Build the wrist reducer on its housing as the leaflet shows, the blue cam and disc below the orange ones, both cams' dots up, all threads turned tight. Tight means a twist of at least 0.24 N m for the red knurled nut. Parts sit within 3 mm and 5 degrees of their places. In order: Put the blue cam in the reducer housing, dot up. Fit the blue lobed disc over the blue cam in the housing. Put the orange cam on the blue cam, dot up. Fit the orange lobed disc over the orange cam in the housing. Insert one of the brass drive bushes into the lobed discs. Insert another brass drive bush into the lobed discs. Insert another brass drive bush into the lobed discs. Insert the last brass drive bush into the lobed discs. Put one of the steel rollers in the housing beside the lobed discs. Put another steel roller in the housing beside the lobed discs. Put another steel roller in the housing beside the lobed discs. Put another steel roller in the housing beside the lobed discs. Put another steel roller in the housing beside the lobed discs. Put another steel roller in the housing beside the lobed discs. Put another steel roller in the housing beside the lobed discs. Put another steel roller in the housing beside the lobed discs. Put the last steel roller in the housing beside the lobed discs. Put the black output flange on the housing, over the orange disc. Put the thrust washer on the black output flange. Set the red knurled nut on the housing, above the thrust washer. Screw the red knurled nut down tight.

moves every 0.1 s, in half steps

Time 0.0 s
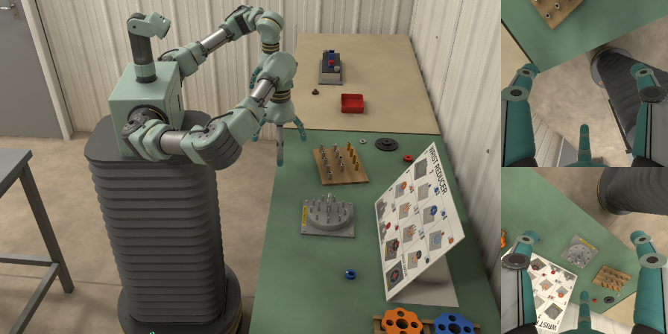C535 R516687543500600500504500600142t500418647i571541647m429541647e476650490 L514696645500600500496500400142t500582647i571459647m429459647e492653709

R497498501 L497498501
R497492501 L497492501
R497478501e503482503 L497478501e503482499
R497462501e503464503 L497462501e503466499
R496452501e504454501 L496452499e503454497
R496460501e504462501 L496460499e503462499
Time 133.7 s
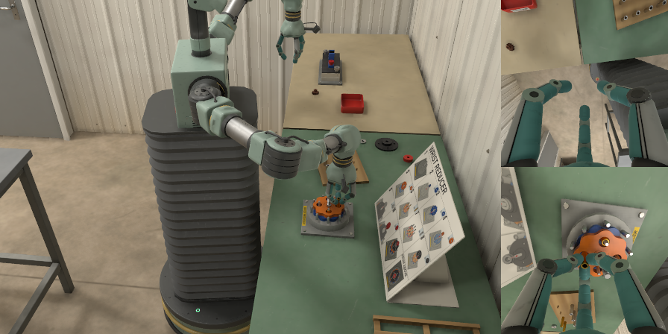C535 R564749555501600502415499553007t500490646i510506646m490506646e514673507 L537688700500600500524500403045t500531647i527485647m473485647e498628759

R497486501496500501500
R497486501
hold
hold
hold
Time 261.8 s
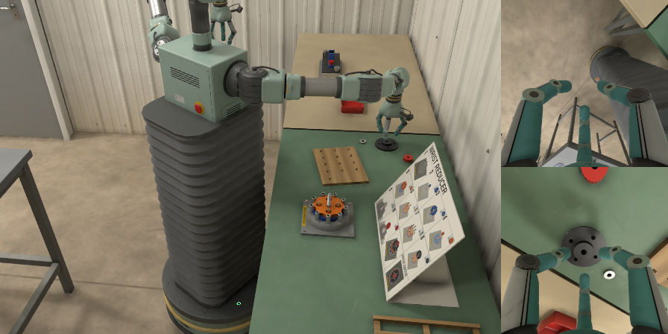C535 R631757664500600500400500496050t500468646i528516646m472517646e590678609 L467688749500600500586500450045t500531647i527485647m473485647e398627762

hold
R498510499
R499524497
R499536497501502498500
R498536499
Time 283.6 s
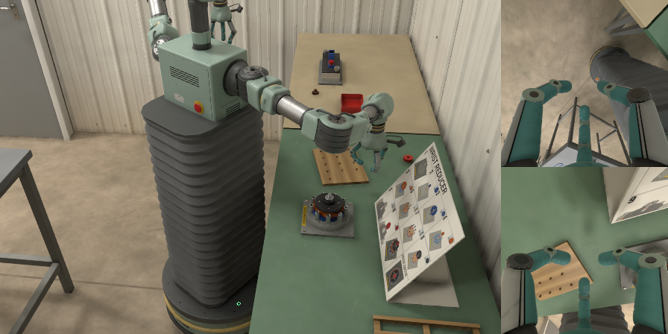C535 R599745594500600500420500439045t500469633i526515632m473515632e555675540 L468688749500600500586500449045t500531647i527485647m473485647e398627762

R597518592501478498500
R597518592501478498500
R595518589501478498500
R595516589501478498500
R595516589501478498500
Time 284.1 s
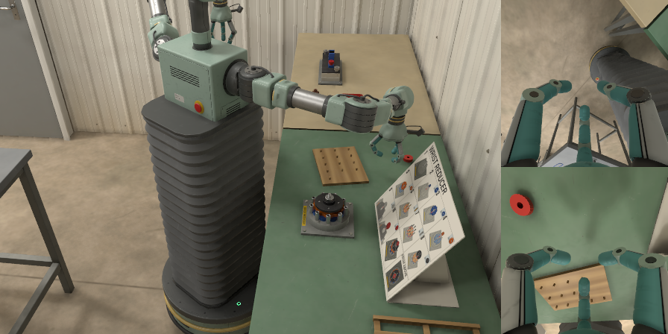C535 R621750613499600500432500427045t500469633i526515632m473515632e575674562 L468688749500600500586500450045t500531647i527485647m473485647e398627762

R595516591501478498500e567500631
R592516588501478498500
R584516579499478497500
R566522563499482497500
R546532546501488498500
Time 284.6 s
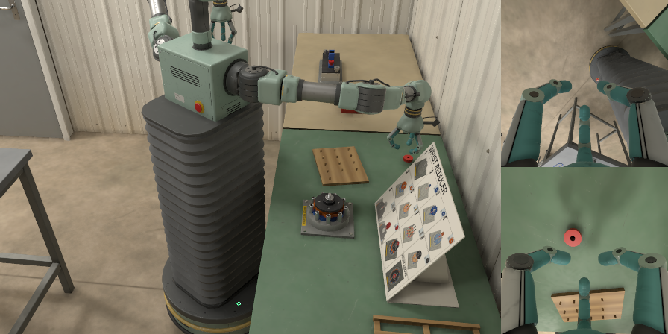C535 R639754630499600500444499417045t500469633i526515632m473515632e587676589 L468688749500600500586500450045t500531647i527485647m473485647e398627762

R529538528
R515542513
R505530504
hold
hold
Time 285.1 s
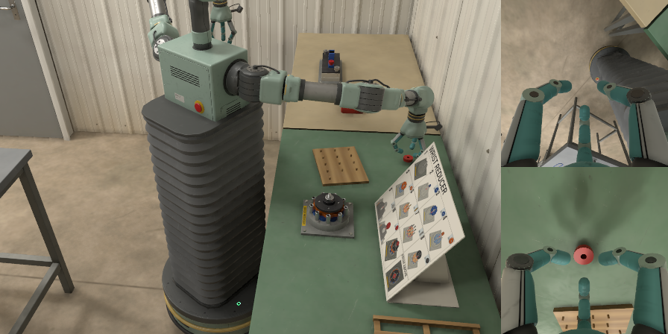C535 R645762635500600500447500415045t500469633i526515632m473515632e589681597 L468688749500600500586500450045t500531647i527485647m473485647e398627762

hold
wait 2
R496496499
R494496498
hold
hold
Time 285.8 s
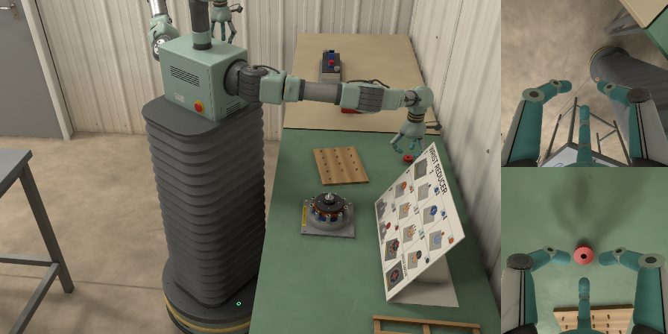C535 R644762635500600500447500415045t500469633i526515632m473515632e589681597 L468688749500600500586500450045t500531647i527485647m473485647e398627762

hold
R500508500500482500500
R499520502500466500500
R499534502498466499500
R497536501
R498532499
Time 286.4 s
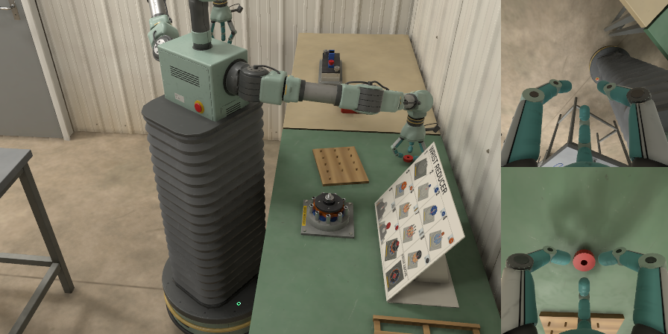C535 R645767635500600500461500408045t500469633i526515632m473515632e589683600 L468688749500600500586500450045t500531647i527485647m473485647e398627762

R498524499t500502500i497498501m503499501
R496514499t500503500m504498501
Rt500506499i496497500m504498500
R496498499501498498500t500506500i495497500m505497500
Ri495497500m505497500
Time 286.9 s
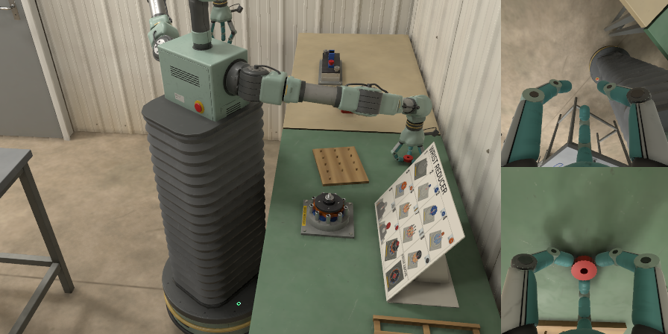C535 R645771635500600500462500408035t500475633i522513633m478513633e588686601 L468688749500600500586500450045t500531647i527485647m473485647e398627762

Rt500503500i495497500m505498500
R498496499500498500500t500499499i498499498m502499498
Rt500502497i496497496m505497496
R497494501t500504497i493496495m507496495
R494476498t500503498i495498497m505498497
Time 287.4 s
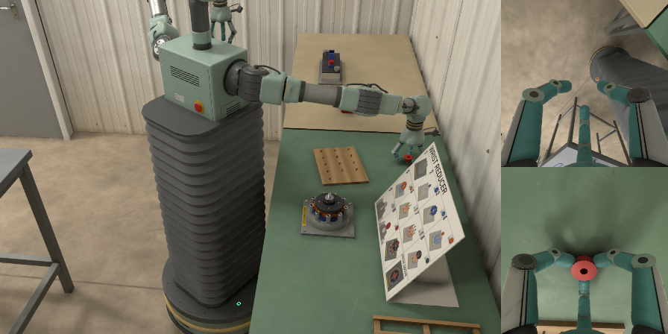C535 R645771635500600500463500407031t500476632i520511632m479511632e588686601 L468688749500600500586500450045t500531647i527485647m473485647e398627762

R491454495t500502499i496498498m504498498
R481440486
R470438476500498500500
R452448459500486500500
R438458444500472500500
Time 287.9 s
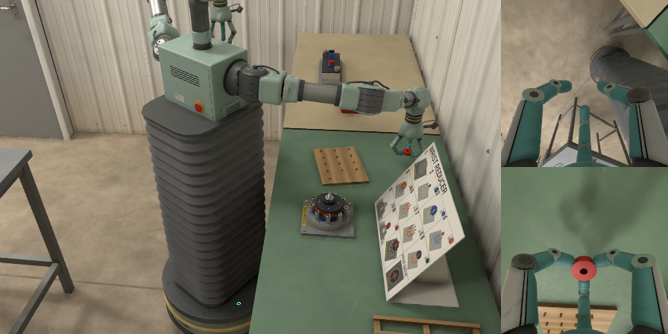C535 R641761632501600500465500406032t500475632i520511632m479511632e587679591 L468688749500600500586500450045t500531647i527485647m473485647e398627762

R420466428499464502500
R409468418499460502500
R400466411501460503500
R399466409502460501500t500503499i495497498m505497498
R399466409500460500500t500504498i494497497m506497497
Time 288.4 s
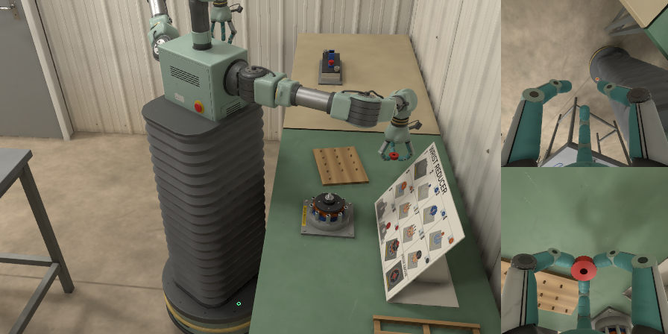C535 R622754615501600500493500400032t500475632i520511632m479511632e577675564 L468688749500600500586500450045t500531647i527485647m473485647e398627762

R398466411499460502500
R400466411499462502500
R400466411499462502500e408508406
R398466411499462502500e403508410
R398466411499460502500e397508416
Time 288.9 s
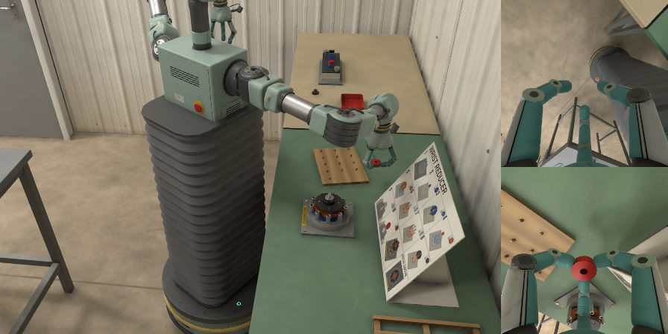C535 R603748597501600500519500402031t500476632i520511632m479511632e557675541 L468688749500600500586500450045t500531647i527485647m473485647e398627762

R399466409499460502500e390500423
R399466409500460500500
R399466409500462500500
R400466411500460500500e370472446
R400466411497460501500e368470454
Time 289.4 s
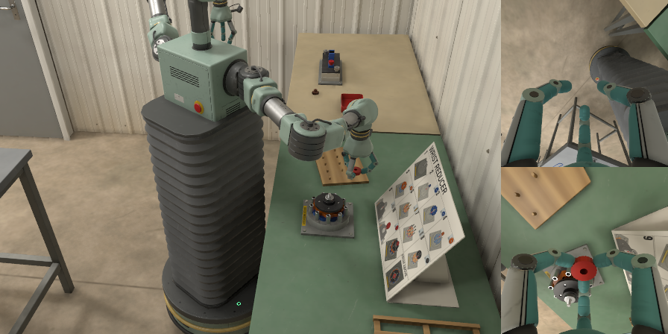C535 R579741576501600501550500413031t500476632i520511632m479511632e530673526 L468688749500600500586500450045t500531647i527485647m473485647e398627762

R402466412497460501500e365466463
R409470418497462501500
R420476428499464502500
R436492444500472500500
R451512457500482500500e434492498
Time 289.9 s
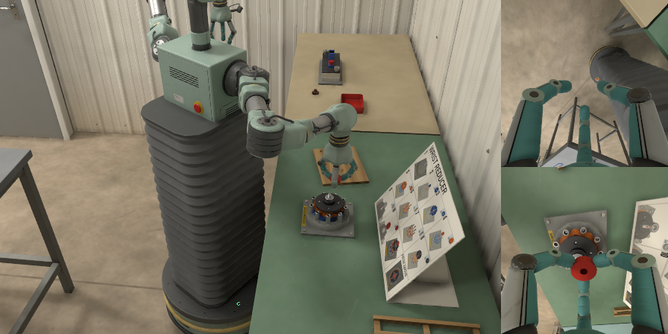C535 R562735561500600500570500429031t500476632i520511632m479511632e503665520 L467688749500600500586500450045t500531647i527485647m473485647e398627762

R467530473499492502500e463512499
R482540484
R492532493
hold
R498502499
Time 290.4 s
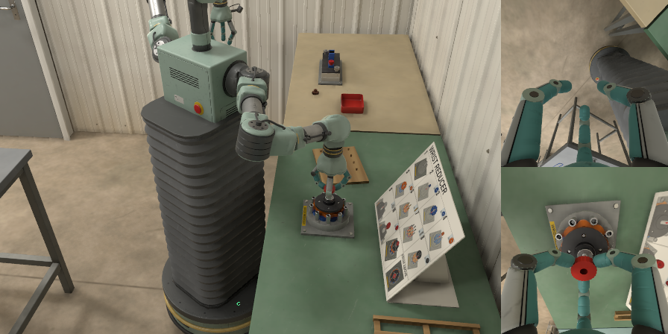C535 R557742556500600500574500433031t500476632i520511632m479511632e498668520 L468688749500600500586500450045t500531647i527485647m473485647e398627762

Ri495496497
hold
hold
hold
Rt500502499i497498498m504498498
R501500498
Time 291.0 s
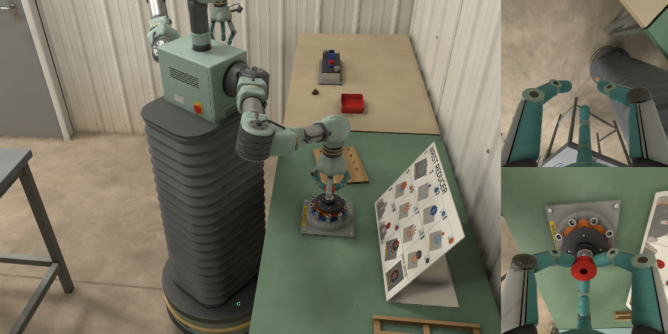C535 R557742556500600500574500433032t500475632i520511632m479511632e498668520 L468688749500600500586500450045t500531647i527485647m473485647e398627762

hold
hold
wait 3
R498500499
R498504499
R498508499
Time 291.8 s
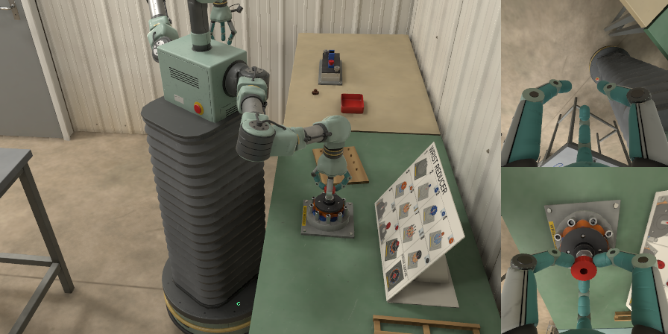C535 R557743556500600500574500433032t500475632i520511632m479511632e499668520 L467688749500600500586500450045t500531647i527485647m473485647e398627762

R498510499
R498512499
R498512499
R498510499
R498506499
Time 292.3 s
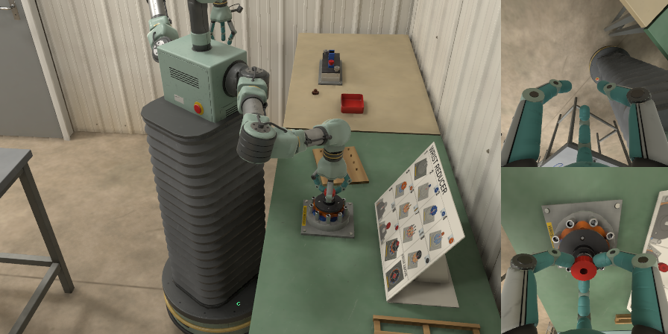C535 R557745556500600500574500433032t500475632i520510632m479511632e499669520 L467688749500600500586500450045t500531647i527485647m473485647e398627762

hold
Rt500503499i495497498m505497498
Rt500504499m505496497
Ri494497497m506496497
R498500499502516501500i493496497
R498498499502556501500e490530499 Le499500502
R496498499500598500500t500505498
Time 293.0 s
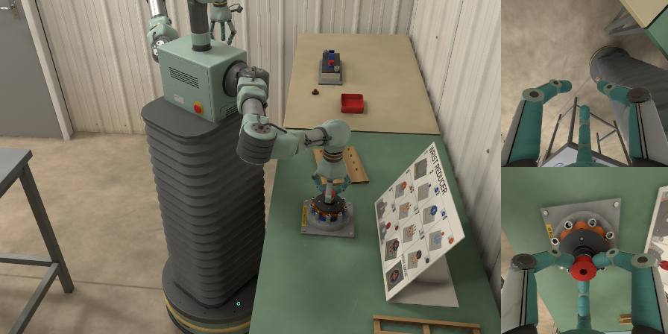C535 R557746556500600500571500430031t500475632i520510631m480510632e499670520 L467688749500600500586500450045t500531647i527485647m473485647e398627762

R496498499500624500500e485560501
R496500499500630500500m507496496
R496498499500630500500e488562505
R496500501500630500500
R497498501500632500500
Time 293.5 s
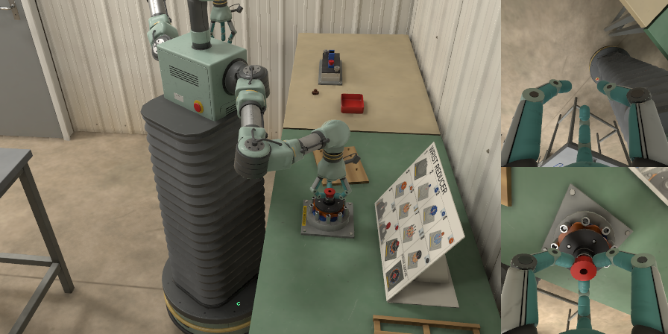C535 R557746556500600500480500402031t500476632i520510632m480511631e496683521 L467688749500600500586500449045t500531647i527485647m473485647e398627763

R497498501500632500500e497530503
R497498501500630500500e499514502
R497498501500614500500
R497498501500574500500e500502500
Rm506495496
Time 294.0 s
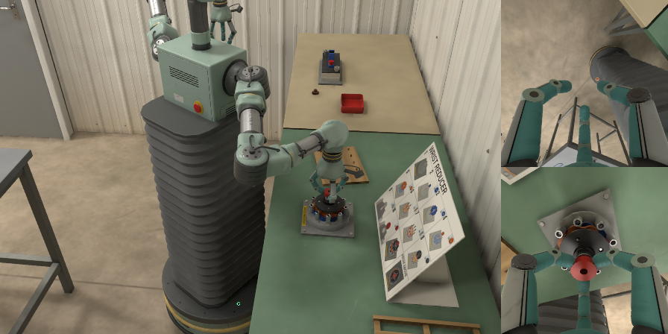C535 R557746556500600501412501453031t500476632i520510632m480511631e495688521 L468688749500600500586500450045t500531647i527485647m473485647e399627762

R498498499499508502500
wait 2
Rt500503499i496498498m504497498
Rt500501500i499500500m501499500
Rt500499500i501500500m499501500
R498500499501492498500t500497500i502501500m498501500
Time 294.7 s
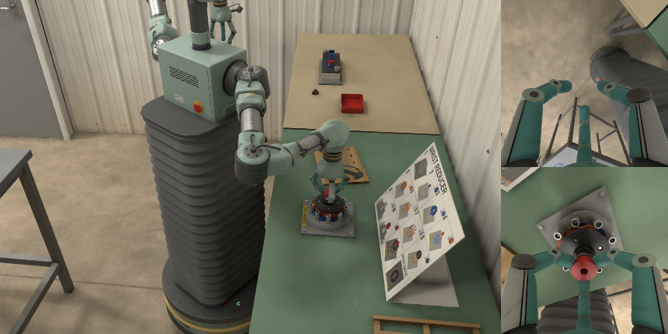C535 R557746556500600500410500456033t500475632i521511632m479511632e496687521 L467688749500600500586500450045t500531647i527485647m473485647e398627762

R498500499501456498500t500496500i503501500m497501500
R498498499500416500500t500496500i503502500m497502500e504466495
R498496499500386500500i503502500m497502500
R498496499500376500500i502502500e508446494
R499498497500374500500i502502500
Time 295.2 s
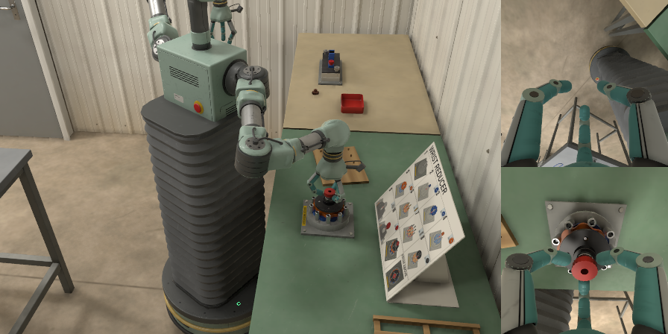C535 R557746556500600500449500414042t500470632i525513632m475514632e497679520 L468688749500600500586500450045t500531647i527485647m473485647e398627762

R500498500501374498500m499501500e511446497
R500498500501374498500t500500501e511446499
R498496499501374498500e510450501
R498498499500374500500
R498496499500374500500e516448503
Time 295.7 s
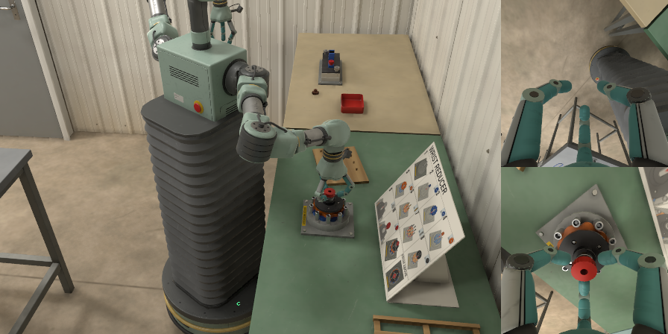C535 R557746556500600500531500405044t500470633i526514632m474514632e500667520 L468688749500600500586500449045t500531647i527485647m473485647e398627763

R498498499500374500500
R498498499500374500500e513458504
R498496499500374500500
R498496499500382500500t500505500i496499500m503499500e527440513
R498496499500416500500t500506500i496498500m504498500e531438516
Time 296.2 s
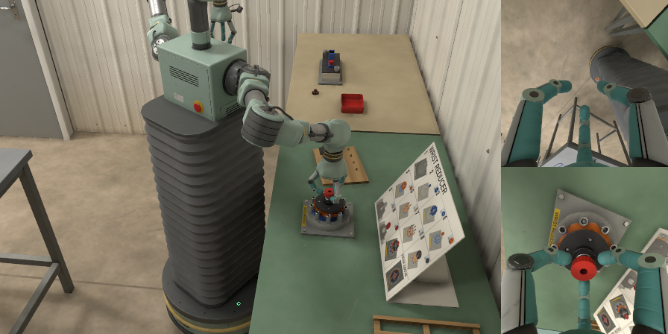C535 R557746556500600500595500469044t500470633i526515632m474515632e504656522 L467688749500600500586500450045t500531647i527485647m473485647e398627763

R498498499t500505500i496498500e522454511
Rt500504500i496498500m504498500e516472509
Rt500498499i496498500m504498500
R499498497500504500500t500498499i496498500
R499498497500510500500t500500499i499500500m500499500
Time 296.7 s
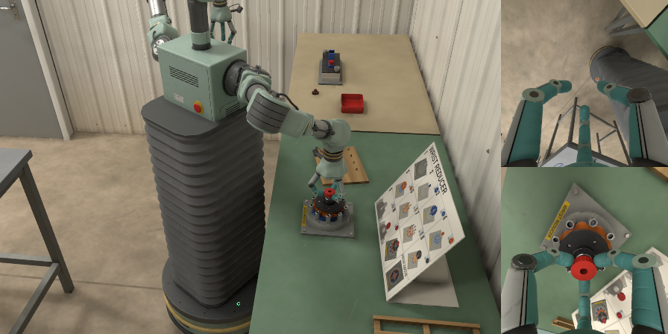C535 R557746556500600500600500496033t500474633i521512633m479512632e507649523 L467688749500600500586500450045t500531647i527485647m473485647e398627762

R498498499500544500500t500504499i497498498m503498498
R498498499500584500500t500505498i494497496m505497497
R496498499501614498500e480534489
R496498499500624500500t500505498m506497497
R496498499500626500500i494498498e478546489
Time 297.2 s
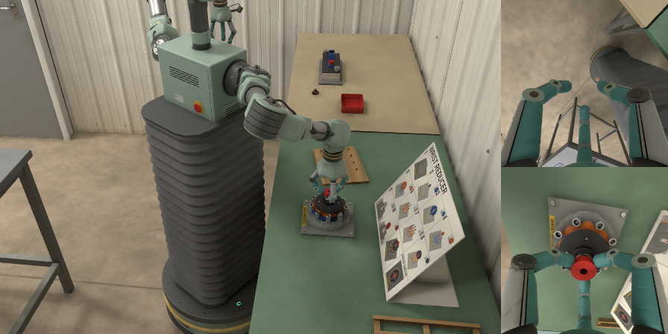C535 R557746556500600500581500442031t500475632i520511632m480512632e505654522 L468688749500600500586500449045t500531647i527485647m473485647e398627762

R498498499500626500500
R498498499500626500500i494497497m505496497e480552491
R498498499500626500500
R498498499500626500500i493497497m506496497e480552491
R498496499500626500500
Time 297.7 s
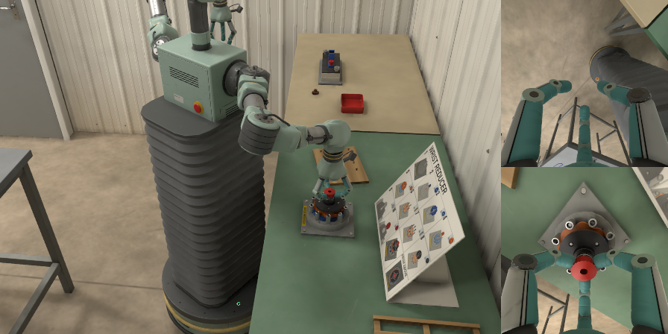C535 R557746556500600500501500400031t500476632i520511632m480512632e501664520 L467688749500600500586500450045t500531647i527485647m473485647e398627762

R497496501500626500500t500505498i492496496m507495496e486556498
R497498501500626500500t500506497m508495495
R497498501500626500500t500505497i493497496m507495496e485556500
R497496501500620500500i492496496m508495496
R497496501500584500500t500505498
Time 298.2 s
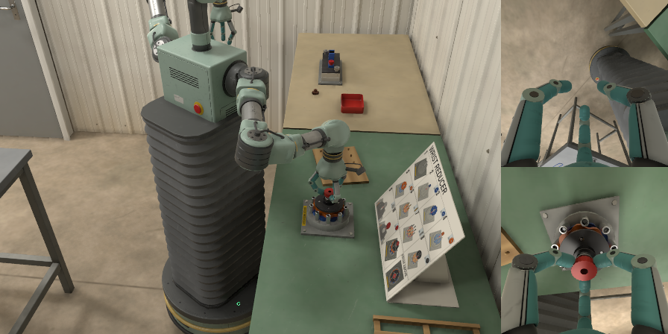C535 R557746556500600501420500440031t500476632i520511632m480512632e497675520 L468687749500600500586500450045t500531647i527485647m473485647e398627762

R497498501500544500500
hold
Rt500504498i493497497m506495497
Rt500505498i492496496m507495496
hold
Rt500505497
Rt500504498i493497497m506496497
Rt500501499i498499499m502499499
R498496499500498500500t500499500i501500500m499500500
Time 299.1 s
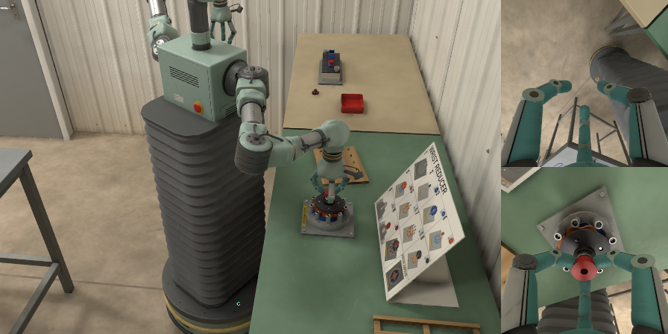C535 R557746556500600500410500457031t500476632i520512632m480512632e497677520 L468688749500600500586500450045t500531647i527485647m473485647e398627762

Rt500498500i502501500m498501500
R498498499500490500500t500497500i502501500m497501500
R498498499500456500500t500496500i503502500m496502500e504486499
R498498499500416500500t500496500i504502500m496502500
R498496499500388500500e513456500
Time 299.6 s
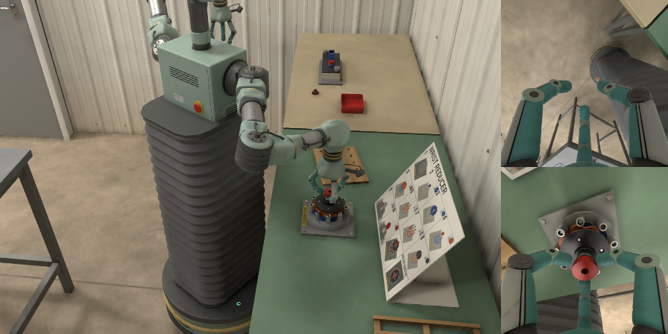C535 R557746556500600500417500445039t500472632i523514633m476514632e498675520 L467688749500600500586500450045t500531647i527485647m473485647e398627762

R498498499500376500500
R498498499501374498500m499500500e510448501
R497498497501374498500e511448504
R498498499501374498500
R498496499500374500500e517452505
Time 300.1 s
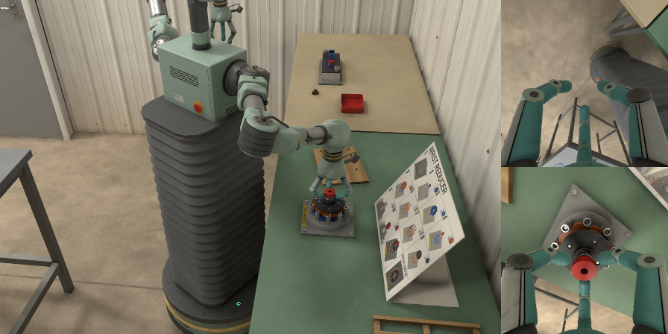C535 R557746556500600500493500400044t500470632i526515633m474515632e501663520 L468688749500600500586500450045t500531647i527485647m473485647e398627762

R498498499500374500500
R498498499500374500500e518458508
R498498499500374500500
R500496500501374498500e520460511
R498496499500374500500
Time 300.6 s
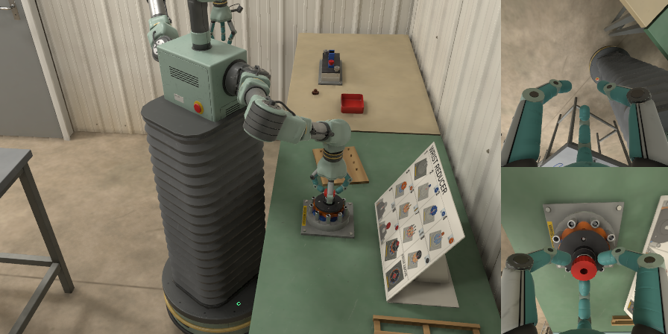C535 R557746556500600500583500444044t500470632i526515633m474515632e505653522 L468688749500600500586500450045t500531647i527485647m473485647e398627762

R498498499500382500500t500505500i496498499m503498500e520464511
R496498499500416500500t500506500m504498500
R498498499i495498500m504498500
Rt500499500i496498500m504498500
Rt500498500i496498500m504497500
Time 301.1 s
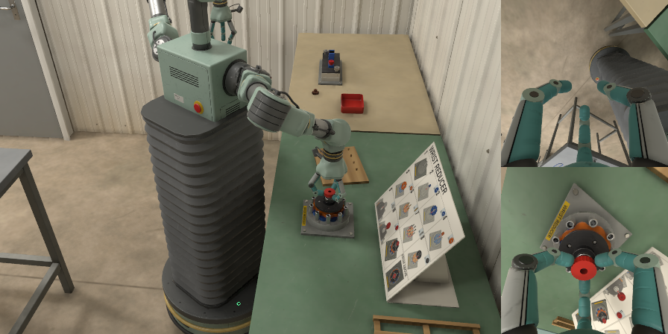C535 R557746556500600500600500496034t500474632i521512632m478513632e508648524 L467688749500600500586500450045t500531647i527485647m473485647e398627762

R498498499500502500500i496497500m504497500
R498498499500510500500t500501500i499499499m501499499
R496498499500544500500t500504499i496498497m504498497
R496498499500584500500t500506497i493496495m507496495e486530491
R496498499500614500500i492496495m508495495
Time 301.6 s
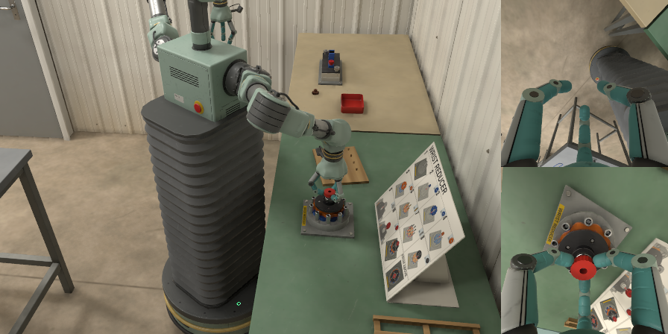C535 R557746556500600500598500483032t500475632i520511632m480512632e507650523 L468688749500600500586500450045t500531647i527485647m473485647e398627762

R496498499500624500500i492496496m507495496e477548486
R496496499500626500500
R496496499500626500500e476548488
R496496501500626500500i492497496
R496496501500626500500e480548491
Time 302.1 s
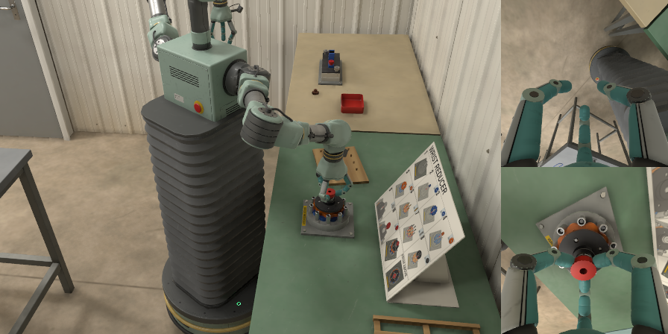C535 R557746556500600500546500411031t500475632i520511632m480512632e502660521 L468688749500600500586500450045t500531647i527485647m473485647e398627763

R496498501500626500500
R497498501500626500500e485552495
R497498501500626500500
R497496503500626500500e487556496
R497496501500626500500
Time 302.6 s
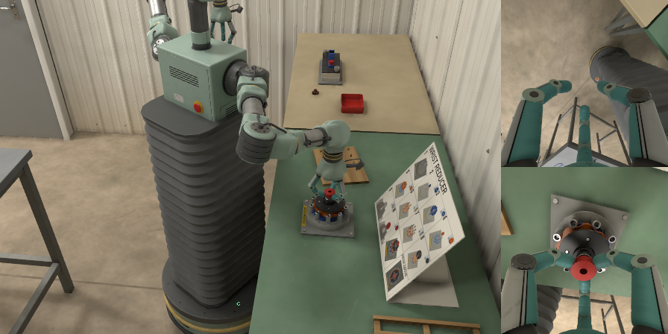C535 R557746556500600501455500411031t500475631i519511632m480512632e499670520 L467688749500600500586500450045t500531647i527485647m473485647e398627763

R497496501500620500500e487552500
R497496501500584500500
R499496502498544499500
R499496502
hold
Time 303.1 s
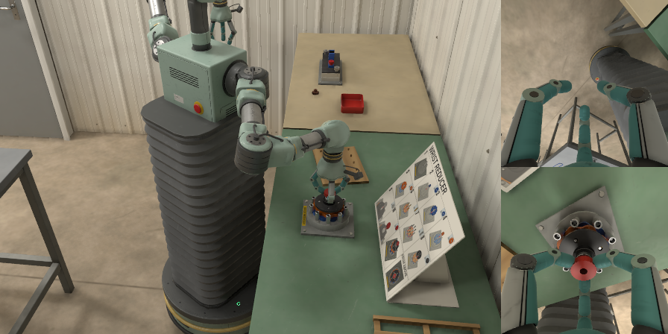C535 R557746556500600500410500457031t500475631i519511632m480512632e497677520 L467688749500600500586500450045t500531647i527485647m473485647e398627762

hold
Rt500503499i494497497m505497497
R499496502500496500500t500501499i498499499m502499499
Rt500499500i501500500m499500500
R499496502500488500500t500498500i501501500m498501500
R499496502500456500500t500496500i502501500m497501500e506486500
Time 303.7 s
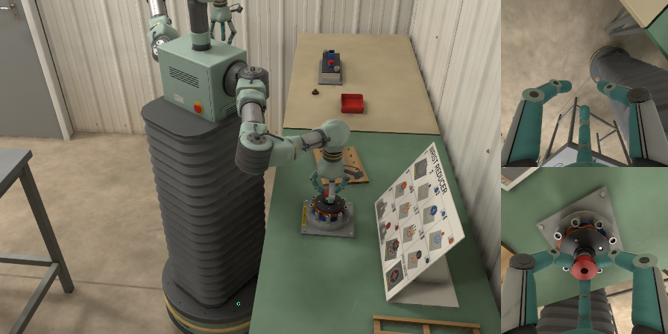C535 R557746556500600500411500454035t500474631i521513632m479513632e497677520 L467688749500600500586500450045t500531647i527485647m473485647e398627762

R498498499500416500500t500495500i503502500m496502500
R498498499501386498500t500497500e508454501
R499498497501376498500i502501499
R498498499501374498500i502501500e510448501
R498496499500374500500t500500501m499500500e516450503
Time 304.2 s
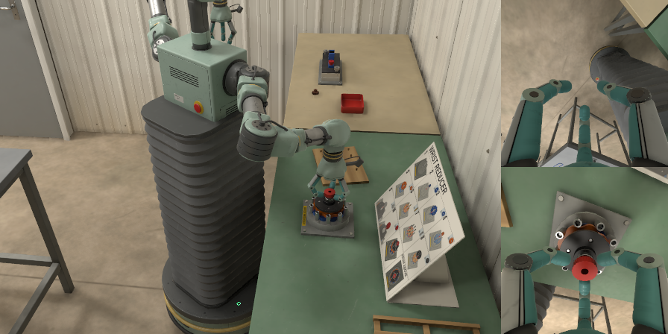C535 R557746556500600500475500403043t500470631i525514632m475515632e500668520 L467688749500600500586500450045t500531647i527485647m473485647e398627762

R498498499500374500500
R498498499500374500500e517454505
R498498499500374500500
R498496499500374500500e518456508
R498498499500374500500m499501500
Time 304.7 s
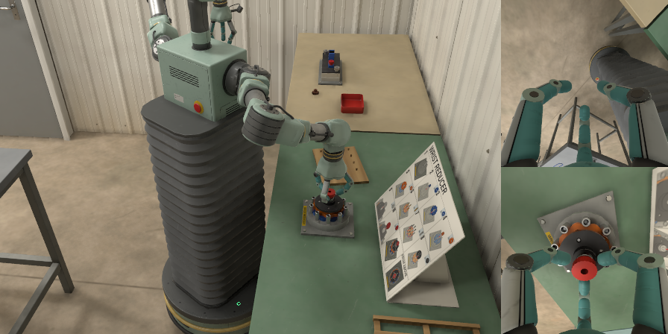C535 R557746556500600500563500423043t500470632i525515632m475514632e504657521 L468688749500600500586500450045t500531647i527485647m473485647e398627763

R498498499502374501500e520458511
R498498499500374500500
R498498499500380500500t500505500i497498500m503498500e518464510
R498496499501416498500t500506500i496498500m504498500
Rt500505500i496498500m504498500
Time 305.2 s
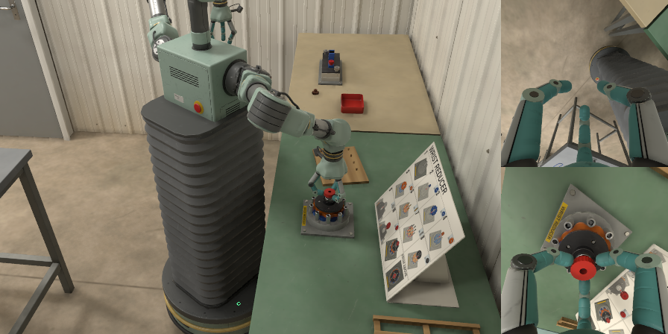C535 R557746556500600500600500494037t500474633i522513632m477514632e508649524 L468688749500600500586500450045t500531647i527485647m473485647e398627762

Rt500501500i496498500m504498500
R498498499500500500500t500498500i496498500m504498500
Ri496498500m504497500
R498498499500510500500t500500499i499499499m501499499
R498498499500544500500t500504498i496498497m504498497
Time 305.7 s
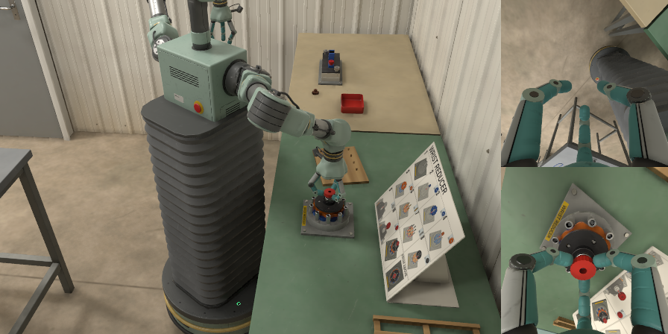C535 R557746556500600500600500494033t500473632i520511633m479512633e508648524 L468688749500600500586500450045t500531647i527485647m473485647e398627762

R496498499500584500500t500506498i493496496m507496496e486528491
R496498499500612500500t500506498i492496496m508495496
R496498499500624500500e477544486
R496498499500626500500m507495496
R496498499500626500500e478548489
